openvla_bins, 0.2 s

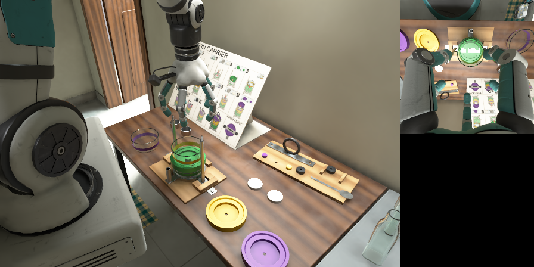R -27 -63 777, 3 82 57, 25 -56 79, 103, tips 0 -58 146, 56 -18 147, 35 48 147, -35 48 147, -56 -18 147. Base. Camera 1384, -3 -82 -57

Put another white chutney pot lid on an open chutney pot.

155 138 124 127 120 122 134 128 134 128 123 129 128 125 124 128 131 124 128 133 129 128 128 128 128
